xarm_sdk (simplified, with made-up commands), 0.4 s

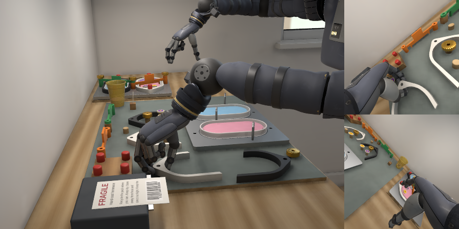R 519 -370 146, 0 1 -100, 97 26 0, 96, tips 15 -11 123, 24 104 125, 7 104 125, -10 40 66, -21 39 59. L 660 246 24, 0 0 -100, -100 0 0, 17, tips 15 -30 124, 23 -61 125, 6 -62 125, -10 -40 60, -21 -40 54. Base. Camera 682 869 360, -8 -94 -33, -99 10 -3
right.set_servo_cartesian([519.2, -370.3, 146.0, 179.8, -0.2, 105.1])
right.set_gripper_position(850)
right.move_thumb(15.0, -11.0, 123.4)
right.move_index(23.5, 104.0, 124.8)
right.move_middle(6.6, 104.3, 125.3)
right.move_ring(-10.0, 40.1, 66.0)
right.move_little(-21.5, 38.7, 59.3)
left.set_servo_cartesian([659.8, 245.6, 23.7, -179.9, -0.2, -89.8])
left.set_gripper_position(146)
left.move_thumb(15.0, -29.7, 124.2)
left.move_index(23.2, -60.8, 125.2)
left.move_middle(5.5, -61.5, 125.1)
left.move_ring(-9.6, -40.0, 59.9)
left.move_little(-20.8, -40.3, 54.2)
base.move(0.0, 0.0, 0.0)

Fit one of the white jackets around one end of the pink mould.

right.set_servo_cartesian([519.3, -370.3, 145.9, 179.8, -0.2, 105.1])
right.move_thumb(15.1, -11.0, 123.4)
right.move_index(23.5, 103.9, 124.8)
right.move_middle(6.6, 104.5, 125.3)
right.move_ring(-10.1, 40.4, 65.4)
right.move_little(-21.2, 38.6, 59.2)
left.set_servo_cartesian([659.8, 245.6, 53.0, -179.9, -0.2, -89.7])
left.set_gripper_position(17)
left.move_thumb(17.1, -49.7, 117.2)
left.move_index(22.2, -50.8, 122.2)
left.move_middle(5.4, -53.1, 121.2)
left.move_ring(-9.6, -41.0, 56.9)
left.move_little(-21.2, -41.3, 50.9)
base.move(-0.2, 0.0, 0.0)
